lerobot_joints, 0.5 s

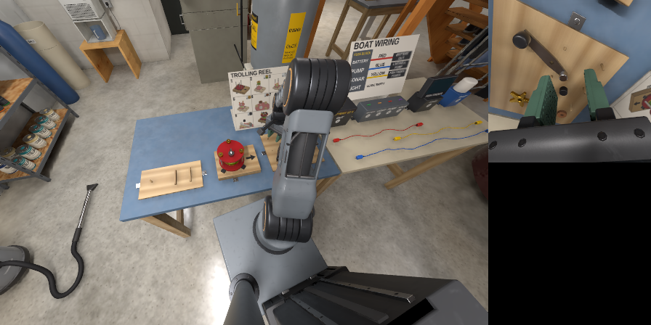R joints 27 26 112 0 43 36, 434 -192 940, 0 0 -100, 89 45 0, 36. Torso joints 522. Base. Head -22 58. Camera 4 141 1536, 49 -20 -85, -37 -93 0
{"j1.pos": 27.2, "j2.pos": 25.6, "j3.pos": 112.1, "j4.pos": 0.1, "j5.pos": 42.5, "j6.pos": 35.9, "grip.pos": 38, "t1.pos": 522.5, "forward.pos": 0.0, "left.pos": 0.0, "turn_left.pos": 0.0, "pan.pos": -22.0, "tilt.pos": 58.0}

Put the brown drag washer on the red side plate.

{"j1.pos": 40.1, "j2.pos": 44.2, "j3.pos": 88.4, "j4.pos": -0.3, "j5.pos": 47.6, "j6.pos": -32.1, "grip.pos": 45, "t1.pos": 522.4, "forward.pos": 0.0, "left.pos": 0.0, "turn_left.pos": 0.0, "pan.pos": -21.9, "tilt.pos": 58.0}
